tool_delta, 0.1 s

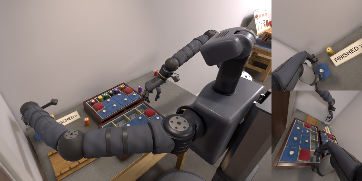R 96 639 758, 2 100 -5, -97 1 -25, 29, tips 15 25 124, 23 69 125, 6 69 125, -10 40 66, -22 39 60. L -491 699 613, 0 100 0, 69 0 -72, 28, tips 15 -25 124, 23 -69 126, 6 -68 125, -10 -40 66, -21 -39 59. Base. Camera 776, 0 60 80, 100 0 0

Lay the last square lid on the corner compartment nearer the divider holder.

R500500500500500500501t500499500i500500500m500500500r500500500l500500500 L490492506500499494499t500500500i500500500m500500500r500500499l500500500 B500500500
